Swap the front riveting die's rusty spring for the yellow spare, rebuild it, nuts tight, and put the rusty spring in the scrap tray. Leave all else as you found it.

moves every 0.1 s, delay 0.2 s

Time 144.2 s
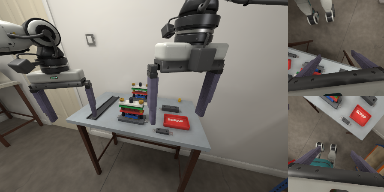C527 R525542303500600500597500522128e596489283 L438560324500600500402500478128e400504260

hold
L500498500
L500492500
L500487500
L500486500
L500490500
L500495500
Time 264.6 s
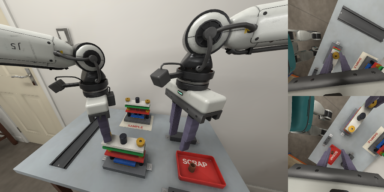C527 R529562302500600500469500595044e601489280 L470572313500600500489500599027e416494262

L500501500500560500500
L500501500500560500500
L500501500500561500500e494513506
L500501500500560500500
L500501500500560500500
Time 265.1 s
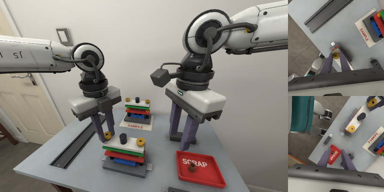C527 R529562302500600500469500595044e601489280 L470572313500600500578500562027e411502267

L500501500500560500500
L500501500500560500500
L500501500500560500500
L500501500500559500500e498511505
L500501500500559500500
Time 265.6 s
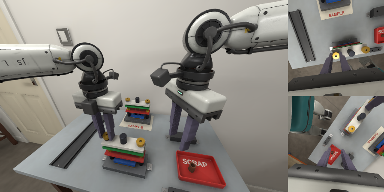C527 R529562302500600500469500595044e601489280 L470572313500600500590500456027e408510270

L500501500500560500500
L500501500500560500500
L500501500500560500500e499508503
L500501500500560500500
L500501500500560500500
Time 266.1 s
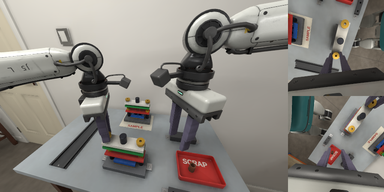C527 R529562302500600500469500595044e601489280 L470572313500600500500500400027e407515272

L501501500500560500500
L501501500500560500500
L501501500500560500500
L500501500500560500500e500506502
L501501500500560500500e500497499
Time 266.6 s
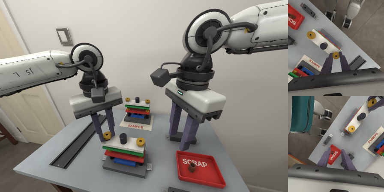C527 R529562302500600500469500595044e601489280 L470572313500600500410500457027e408521275

L501501500500560500500e500497499
L501502500500555500513
L500502500500535500500
hold
hold
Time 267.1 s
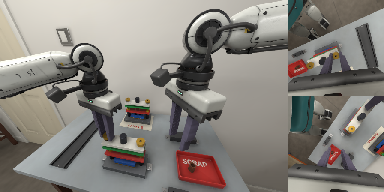C527 R529562302500600500469500595044e601489280 L470572313500600500418500557027e408522275

hold
L500499500
L500499500500500500500
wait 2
L500500500500477500500
L500500500500453500500e500491497
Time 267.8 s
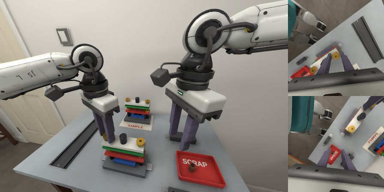C527 R529562302500600500469500595044e601489280 L470573313500600500421500561040e407522275

L500500500500444500500
L500500500500444500500
L500500500500444500500
L500500500500443500500e501489496
L500500500500443500500
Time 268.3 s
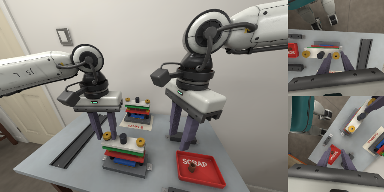C527 R529562302500600500469500595044e601489280 L470573313500600500402500479040e408518274

L501499500500444500500
L500500500500444500500
L500500500501444500500e500488494
L500500500501444500500
L500499500500444499500
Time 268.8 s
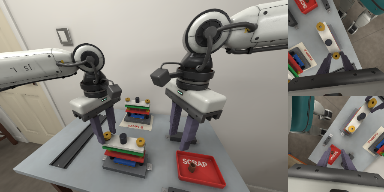C527 R529562302500600500469500595044e601489280 L470573313500600500471500404040e408512271

L500500500500443499500
L500500500500443500500e503486494
L500500499500444500500
L500499500500444500500
L500500500500444500500
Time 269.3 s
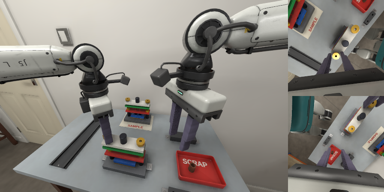C527 R529562302500600500469500595044e601489280 L470573313500600500569500428040e410506268

L500500500500444500500e506485493
L500500500500444500500
L500499500500444500500
L500499500500444500500
L500500500500444500500
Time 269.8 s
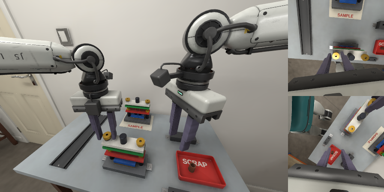C527 R529562302500600500469500595044e600489280 L470573313500600500597500524040e412499265

L500500500500444500500e511484491
L500500500500443500500
L500499500500443500500
L500500500500448500460
L500500500500468500500
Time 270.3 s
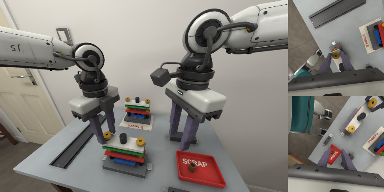C527 R529562302500600500469500595044e600489280 L470572313500600500526500597040e418490261

L500500500500489500500
L500500500500498500500
hold
hold
hold
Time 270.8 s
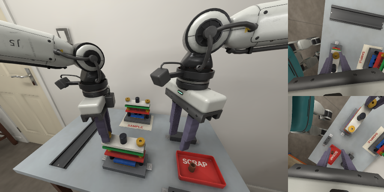C527 R529562302500600500469500595044e601489280 L470572313500600500486500599027e420488259

hold
L500500500500524500500
L500500500500547500500
L500500500500556500500
L500500500500556500500e490513508
L500500500500556500500
L500500500500556500500
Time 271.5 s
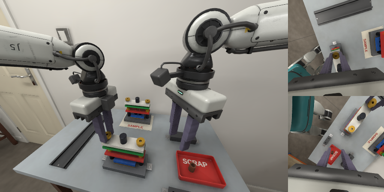C527 R529562302500600500469500595044e601489280 L470572313500600500550500586027e415494263

L500500500500556500500
L500500500500556500500
L500500500500557500500e495512505
L500500500500557500500
L500500500500556500500
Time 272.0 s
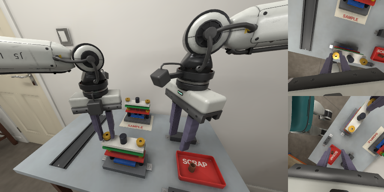C527 R529562302500600500469500595044e601489280 L470573313500600500600500499027e411502267

L500500500500556500500
L500500501500556500500e496511505
L500500501500556500500
L500500501500556500500
L500500501500557500500
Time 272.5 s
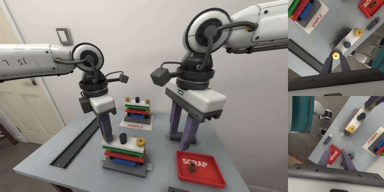C527 R529562302500600500469500595044e601489280 L470573313500600500548500412027e409509270

L500500501500557500500e498509503
L500500501500556500500
L500500501500556500500
L500500500500556500500
L500500500500556500500e499508503
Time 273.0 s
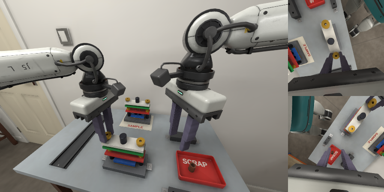C527 R529562302500600500469500595044e601489280 L470573313500600500447500415027e408515272

L500500500500557500500
L501500500500557500500
L501500500500556500500
L500500500500556500500e500508503
L500500500499553500513
